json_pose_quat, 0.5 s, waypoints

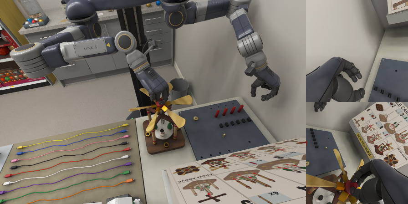R 452 43 273, 6 -1 -100, 80 60 4, 7, tips 16 36 125, 24 59 125, 7 56 126, -11 44 55, -22 42 51. L 484 475 199, 0 0 -100, -64 -77 0, 21, tips 15 -29 124, 24 -65 125, 6 -65 125, -10 -41 66, -21 -39 60. Base. Camera 834 -16 708, -65 5 -76, 19 98 -9
{"right": {"position": [0.452, 0.043, 0.273], "rotation": [0.028, 0.447, 0.894, 0.010], "gripper": 0.007, "thumb": [0.016, 0.036, 0.125], "index": [0.024, 0.059, 0.125], "middle": [0.007, 0.056, 0.126], "ring": [-0.011, 0.044, 0.055], "little": [-0.022, 0.042, 0.051]}, "left": {"position": [0.484, 0.475, 0.199], "rotation": [0.001, -0.940, 0.341, 0.001], "gripper": 0.021, "thumb": [0.015, -0.029, 0.124], "index": [0.024, -0.065, 0.125], "middle": [0.006, -0.065, 0.125], "ring": [-0.010, -0.041, 0.066], "little": [-0.021, -0.039, 0.060]}, "base": [0.000, 0.000, 0.000]}

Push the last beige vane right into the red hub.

{"right": {"position": [0.452, 0.043, 0.270], "rotation": [0.028, 0.461, 0.887, 0.006], "gripper": 0.000, "thumb": [0.017, 0.049, 0.120], "index": [0.022, 0.050, 0.122], "middle": [0.006, 0.050, 0.123]}, "left": {"little": [-0.021, -0.039, 0.059]}}
